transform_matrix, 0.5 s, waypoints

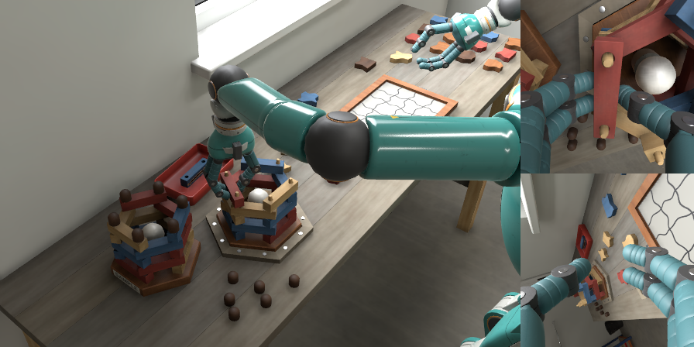R 489 -165 197, 56 66 -51, -33 -39 -86, 28, tips 0 -23 146, 12 22 147, -12 22 147. L 521 432 128, 0 2 -100, -41 -91 -1, 14, tips 0 15 144, 12 -16 146, -12 -16 146. Base. Camera -150 1027 924, 54 -54 -65, -71 -70 0
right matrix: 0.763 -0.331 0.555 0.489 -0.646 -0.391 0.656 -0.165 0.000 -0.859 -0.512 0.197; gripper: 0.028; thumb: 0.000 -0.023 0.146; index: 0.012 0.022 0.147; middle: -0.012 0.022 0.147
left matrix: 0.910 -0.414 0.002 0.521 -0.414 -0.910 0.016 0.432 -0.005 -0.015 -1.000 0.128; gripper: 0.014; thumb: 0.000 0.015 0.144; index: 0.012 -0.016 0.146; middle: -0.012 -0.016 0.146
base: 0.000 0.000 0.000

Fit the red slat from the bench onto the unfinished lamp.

right matrix: 0.768 -0.325 0.552 0.488 -0.641 -0.391 0.661 -0.166 0.001 -0.861 -0.509 0.197; gripper: 0.027; thumb: 0.000 -0.022 0.145
left matrix: 0.913 -0.407 0.001 0.521 -0.407 -0.913 0.016 0.432 -0.006 -0.015 -1.000 0.126; gripper: 0.024; thumb: 0.000 0.021 0.144; index: 0.012 -0.021 0.146; middle: -0.012 -0.021 0.146
